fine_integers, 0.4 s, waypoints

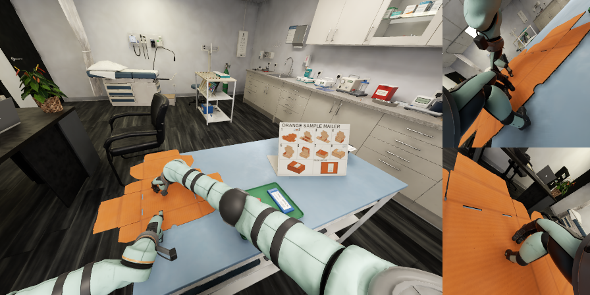R 662 21 14, 1 0 -100, 73 69 1, 24, tips 14 25 103, 17 61 104, 4 63 104. L 498 29 9, 33 -13 -94, -93 15 -35, 25, tips 13 -13 91, 13 -66 92, 5 -36 63. Base. Head -23 26. Camera 153 -35 587, 75 -35 -56, -38 -92 6
66244,2053,1354,12384,28806,118,2437,1410,2513,10256,1723,6078,10386,399,6341,10402,49788,2901,904,-18813,22451,-4656,2512,1298,-1319,9094,1328,-6557,9158,479,-3624,6270,0,0,0,-3974,4619

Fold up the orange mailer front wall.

66044,1811,266,12416,28833,-21,4225,1318,1214,10496,1727,6714,10480,394,6709,10522,51128,2956,397,-18827,22479,-4622,2488,1298,-1303,9091,1329,-6568,9162,473,-3628,6295,3,-5,-1,-3954,4623
